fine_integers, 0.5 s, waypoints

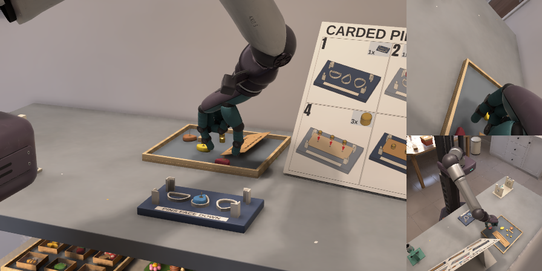R 624 -149 45, 17 -4 -99, 23 97 0, 26, tips 15 18 124, 15 75 126, 6 43 74, -10 40 66, -21 39 59. Base. Camera -420 -531 426, 88 36 -31, 37 -93 0
62396,-14901,4498,3426,29501,-314,2552,1465,1850,12449,1519,7478,12565,601,4325,7396,-966,3985,6553,-2091,3863,5931,0,0,0

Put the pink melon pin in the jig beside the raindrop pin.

62316,-14884,2168,2912,29565,-263,2530,1473,1844,12441,1511,7494,12558,621,4331,7332,-971,3992,6477,-2063,3864,5931,71,-20,-8
